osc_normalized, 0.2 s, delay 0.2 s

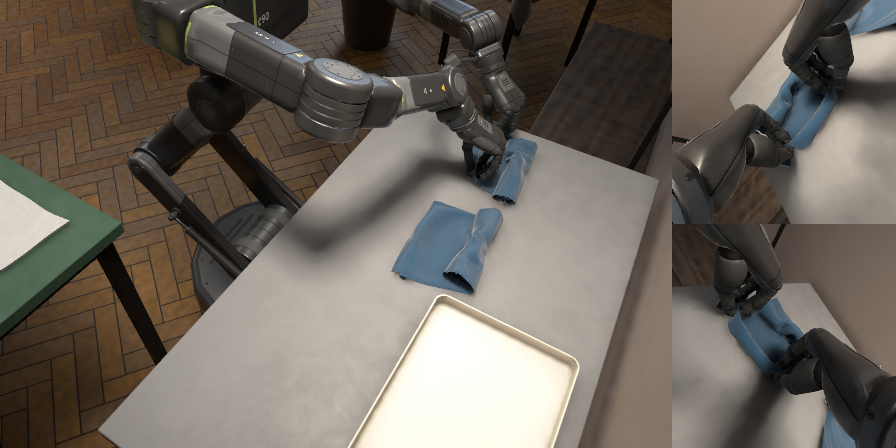R 523 68 16, 1 0 -100, 90 43 0, 2, tips 14 35 125, 22 53 126, 4 53 126, -12 47 121, -28 52 109. L 518 193 16, 1 -1 -100, -92 39 -1, 0, tips 15 -38 125, 22 -54 126, 4 -53 126, -13 -48 122, -28 -51 110. Base. Camera 640 -800 767, -30 58 -75, 88 48 1

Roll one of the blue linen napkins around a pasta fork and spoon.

[0.015, -0.001, 0.027, 0.000, 0.000, 0.000, 0.99, 0.013, 0.144, -0.053, -0.007, -0.053, -0.026, 0.005, -0.017, -0.014, 0.000, 0.000, 0.000, 0.000, 0.000, 0.000, 0.007, 0.002, 0.026, 0.000, 0.000, 0.000, 1.00, 0.006, -0.066, -0.034, -0.009, 0.032, -0.014, -0.001, -0.003, -0.016, 0.000, 0.000, 0.000, 0.000, 0.000, 0.000, 0.000, 0.000, 0.000]
